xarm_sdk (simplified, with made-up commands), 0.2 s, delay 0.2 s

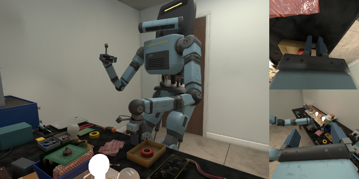R 548 -59 473, 25 97 -8, 95 -23 20, 94. L 638 397 32, 1 -3 -100, -95 -30 0, 16. Camera 1035 969 379, -56 -82 -13, -82 57 -3
right.set_servo_cartesian([547.5, -59.0, 473.3, 110.7, -77.7, 145.5])
right.set_gripper_position(850)
left.set_servo_cartesian([638.5, 397.0, 31.6, -179.8, -1.9, -72.6])
left.set_gripper_position(146)

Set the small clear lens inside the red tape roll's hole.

right.set_servo_cartesian([547.4, -59.1, 473.3, 110.7, -77.7, 145.5])
left.set_servo_cartesian([644.1, 440.9, 68.1, -180.2, -2.0, -63.8])
left.set_gripper_position(105)
